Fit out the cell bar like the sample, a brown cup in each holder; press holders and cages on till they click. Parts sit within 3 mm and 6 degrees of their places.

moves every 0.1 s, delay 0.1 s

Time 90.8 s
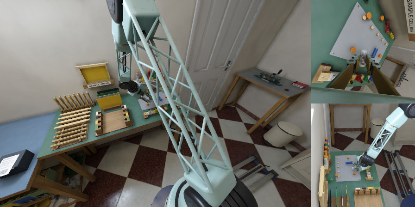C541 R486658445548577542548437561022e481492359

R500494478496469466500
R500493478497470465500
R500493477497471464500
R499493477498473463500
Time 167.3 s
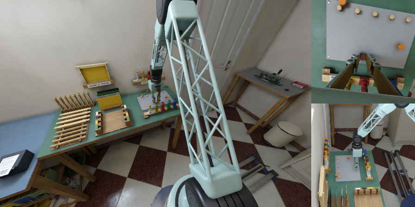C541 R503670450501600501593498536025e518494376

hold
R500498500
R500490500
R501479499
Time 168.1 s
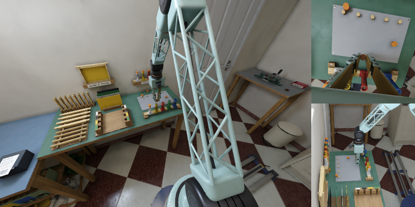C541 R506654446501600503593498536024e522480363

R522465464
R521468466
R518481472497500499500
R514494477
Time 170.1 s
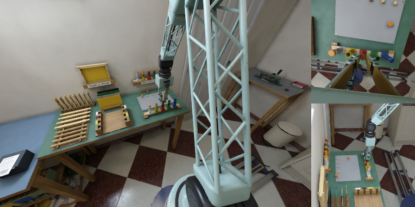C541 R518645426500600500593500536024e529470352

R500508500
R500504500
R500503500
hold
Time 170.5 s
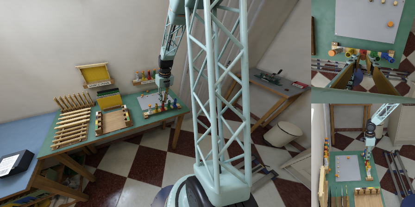C541 R518645426500600500593500536024e529470351

hold
R500502500500500500511
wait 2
R500502500
hold
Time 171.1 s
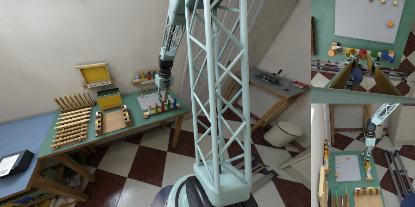C541 R518646426500600500593500536035e529470351

hold
R500494500
R500482500
R502477511
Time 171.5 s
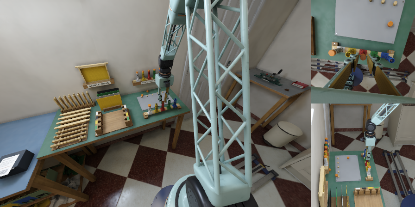C541 R518642426500600500593500536035e529468349

R507482529
R511498545499500500505
R513514554
R514524558
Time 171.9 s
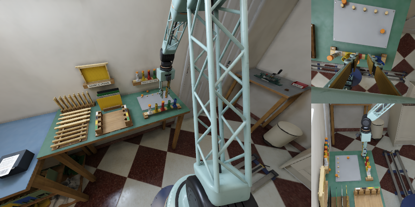C541 R521639440500600500593500536036e531471353

R514527559
R514526557
R513526555503500499500
R512527547
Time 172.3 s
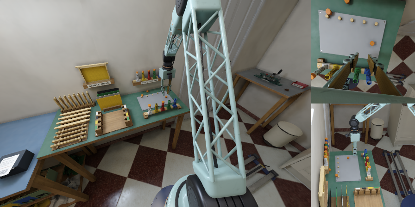C541 R527649464500600498593501536040e534487373

R508528536
R505526523
R503522512
R502514504
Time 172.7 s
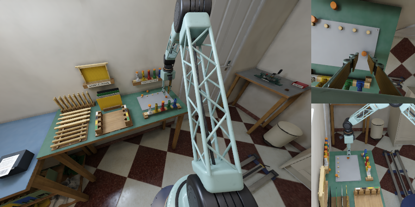C541 R531660477500600498593500536040e536501385

hold
R500501500
hold
hold
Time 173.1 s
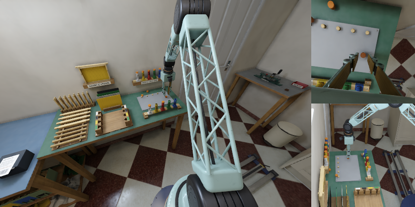C541 R531663478501600500593499536040e536503387

hold
R500507500
R500513500
R500515501
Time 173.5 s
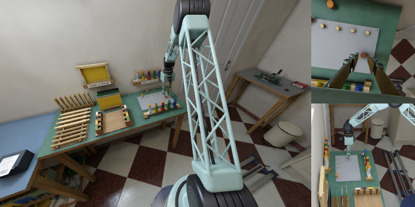C541 R531666478501600500593499536040e536504388

R500512500
R500510500
R500507500500500500474
hold
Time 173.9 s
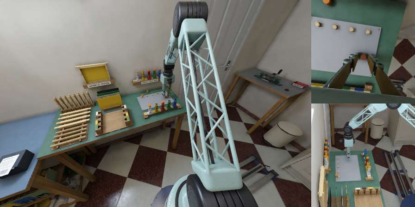C541 R531670478501600500593499536040e536506389

hold
R500500500
hold
hold
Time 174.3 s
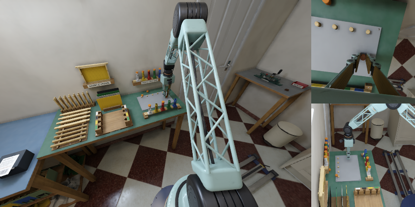C541 R531670478501600500593499536024e536507389

R501498500
R502489497500501500500
R503478492500502500500
R509469478500507500500
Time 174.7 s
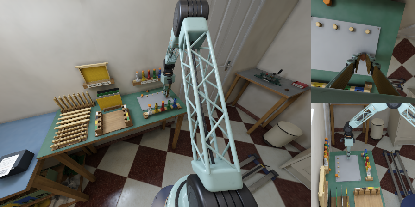C541 R532665476501600501594499535024e536503387

R515466464500514500500
R520465453499519501500
R521465450498521501500
R521467451497521500500
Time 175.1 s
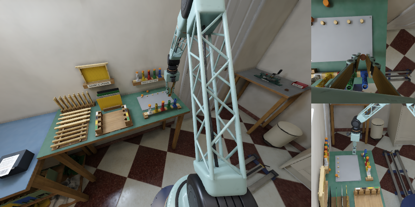C541 R539651458500600503600500510024e541484370

R519469454496520500500
R516476460497516500500
R514484468497511500500
R509496479
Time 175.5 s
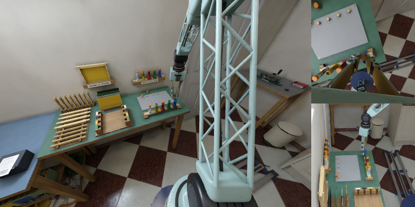C541 R546640441500600503599501486024e545472355

R505506489
R502508496498501499500
hold
hold
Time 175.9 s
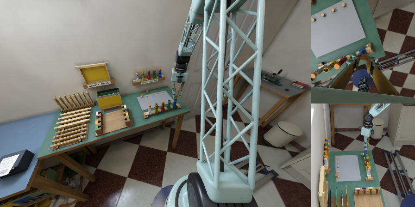C541 R548641437500600500599500484024e546472355

hold
R500503500
R500506500
R500508500
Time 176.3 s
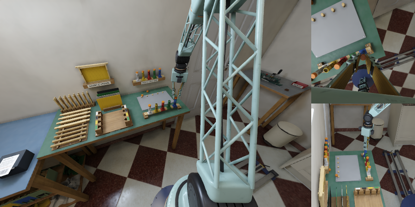C541 R548642437500600500599500484024e546472355

R500508499
R500509499
R500511500
R500513500
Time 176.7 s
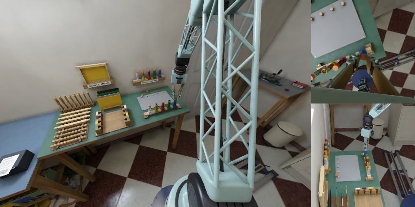C541 R548645437500600501599500484024e546473357

R499513500
R499514499
R500513499
R500508499
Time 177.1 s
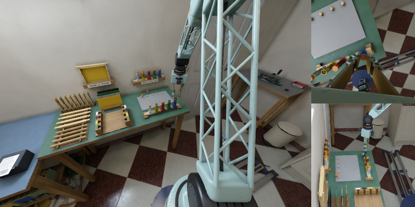C541 R548645438501600501599500484024e546474358

R500504499
R500503499
hold
hold
R500502500499500500511
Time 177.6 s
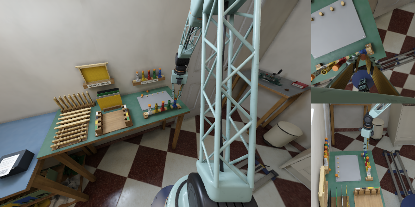C541 R548645437500600501599500484024e546473357

hold
hold
hold
hold
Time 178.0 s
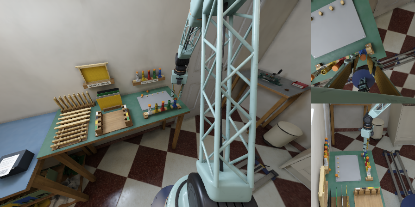C541 R548646437500600500599500484035e546474358

hold
R499494500
R499483500
R490476505
R474478514501500500500
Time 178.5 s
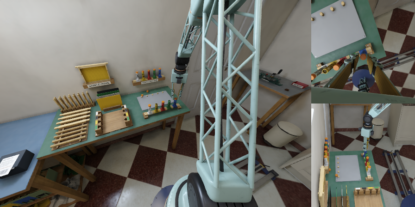C541 R547641438500600500599500484035e545471355

R459490522501499500505
R450502526502499499500
R446512529503500500500
R445515529503500500500
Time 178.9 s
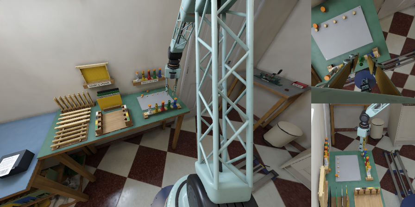C541 R529638447501600502599499485040e534475359

R446514529504500500500
R445515529504500501500
R445514528505500501500
R446514529505500501500
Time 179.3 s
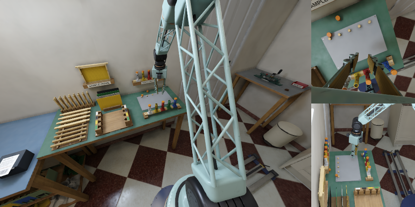C541 R509643458503600505599498484040e523482366

R445515529505499501500
R445516530505499501500
R447516529505500501500
R450516527
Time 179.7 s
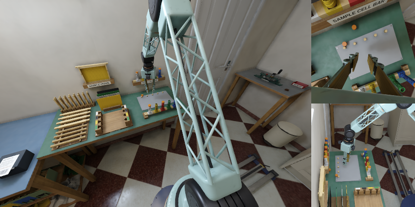C541 R483650473504599510599498484040e506496375

R457518524504500502500
R466521520
R478520514
R489519509
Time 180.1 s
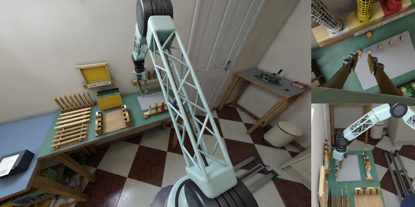C541 R466658482504599512599498484040e497508382

R496513504502499501500
R499506502
R500502500
hold
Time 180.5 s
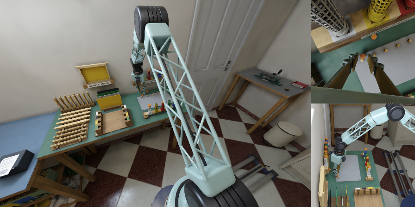C541 R464662484503599514599499484040e496510383

hold
R500507502
R500513502
R500516503
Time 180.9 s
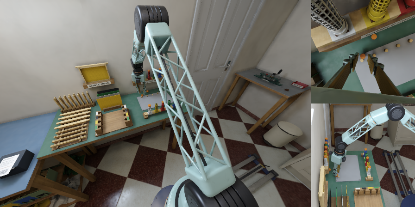C541 R464664484503599514599499485040e495511384

R500513502
R500509501
R501507500500500501474
R501503500
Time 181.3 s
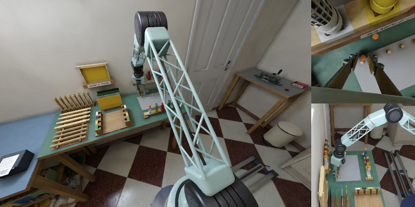C541 R464669485503599514599499485040e495514385

R500501501
hold
hold
hold
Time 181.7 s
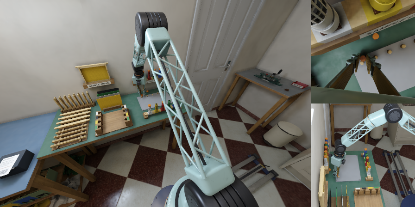C541 R464670485502599514599500484024e495514386

R500499499
R502490495
R505479489
R514472475500496500500
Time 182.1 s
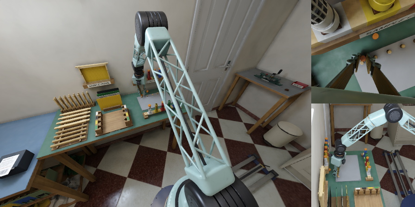C541 R465669484502599514599500484024e496512385

R523474462499493499500
R529476453499490500500
R532477449498487500500
R533477448497485499500
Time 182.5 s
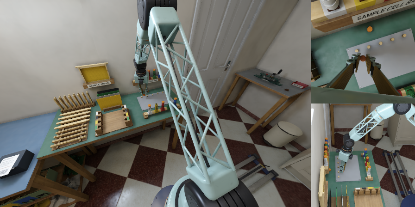C541 R473657470500599517600501494024e502495373

R532478449496485499500
R532478448496485498500
R533478449497486499500
R531479451497487499500
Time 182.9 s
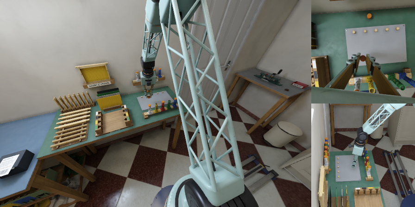C541 R488647444497599516598500520024e515473353

R529481454497488499500
R525487460497491499500
R521492466497494499500
R514502478
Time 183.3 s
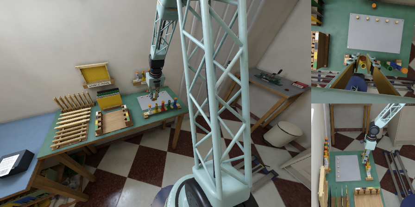C541 R499639426494599515594500535024e523463340

R508508488
R503507496
hold
hold
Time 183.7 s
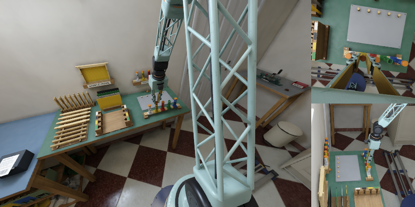C541 R503641421495599513593500536024e524463340

hold
R500503500
R500506499
R500508500
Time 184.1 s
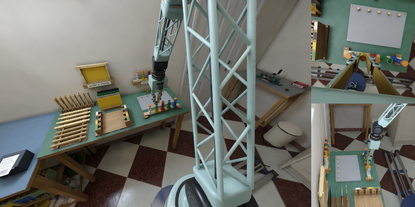C541 R503642421495599513593500536024e524464341

R500508500
R500509500
R500511500
R500513500
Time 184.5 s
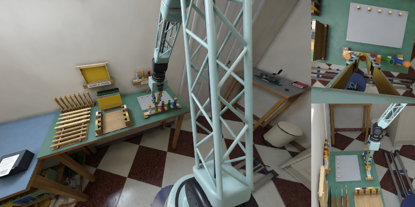C541 R503644421495599513593500536024e523465343

R500513500
R500514500
R500513500
R500508500
R500504500
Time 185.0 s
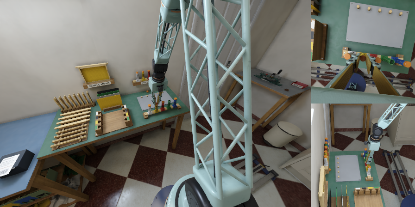C541 R503645421495599513593500536024e523465344

R500503500
hold
hold
R500502500500500500511
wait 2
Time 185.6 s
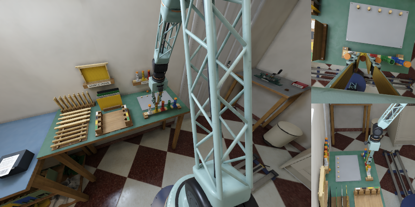C541 R503645421495599513593500536024e523465343

R500501500
R499495502
R498487506
R495487518
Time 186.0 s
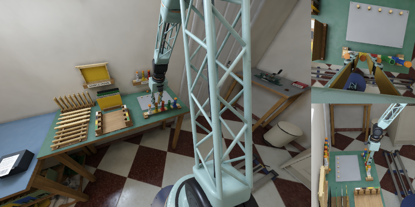C541 R502644421495599513593500536035e523465342

R490498534501500500500
R486510550503500501505
R484514555506500502500
R484514557508500503500
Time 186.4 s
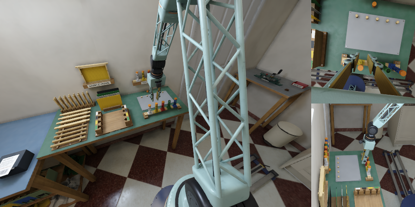C541 R499643434494599514593500536035e522469348

R484516557508500503500
R484516557509500503500
R484516557509500504500
R484515557510500504500
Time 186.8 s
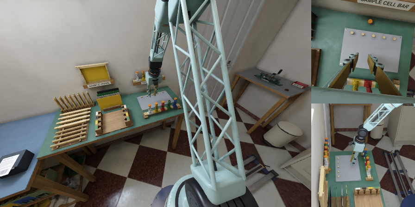C541 R491650462491597524593500536040e518483366

R484516558510500503500
R483515555509500503500
R484516552509500503500
R487516545508500503500
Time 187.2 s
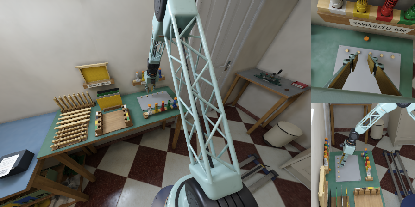C541 R485657486488594532593500536040e515496378

R489515536
R492514526
R494514517503500501500
R497510509
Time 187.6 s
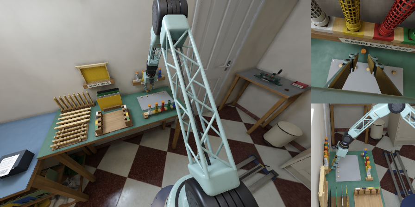C541 R481663500486592536593500536040e513506385

hold
hold
hold
hold
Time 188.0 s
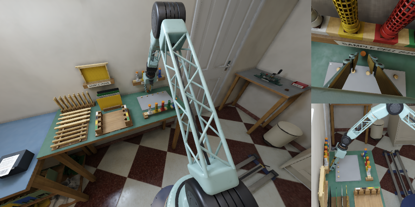C541 R481665501486591538593500536040e513507386

R498507503
R497512506
R497516507
R498513505
